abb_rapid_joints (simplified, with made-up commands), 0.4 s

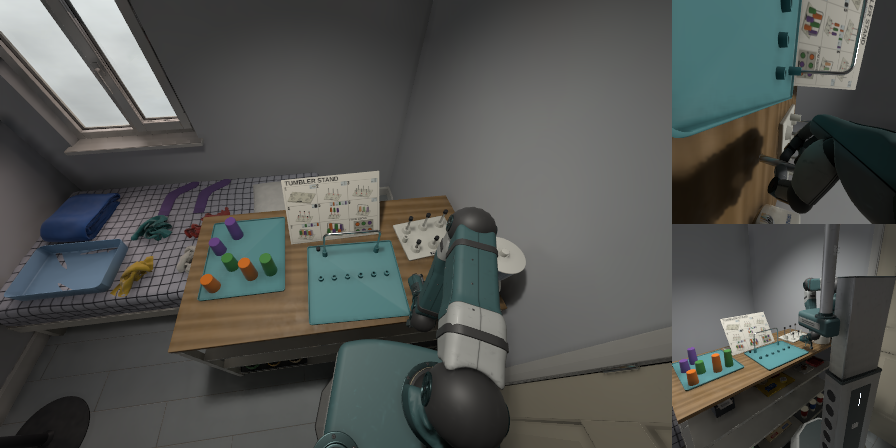R joints 8 81 123 -87 -59, 478 -82 40, 49 -59 -64, 81 57 10, 0, tips 18 33 106, 19 54 108, 6 44 67. Torso joints 815. Base. Camera 13 188 959, 60 12 -79, 20 -98 0
MoveAbsJ [8.3,81.4,122.6,-87.3,-59.0], v10, fine, tool0;
g_MoveTo 0.5;
Set_thumb [18.0,33.2,105.7];
Set_index [18.9,53.7,107.8];
Set_middle [6.5,43.8,67.5];
Set_torso [815.2];
Set_base [0.0,0.0,0.0];

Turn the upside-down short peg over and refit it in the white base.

MoveAbsJ [8.2,82.2,122.2,-89.0,-60.2], v20, fine, tool0;
g_MoveTo 0.0;
Set_thumb [17.9,33.9,105.0];
Set_index [19.1,51.6,106.7];
Set_middle [6.5,43.9,67.7];
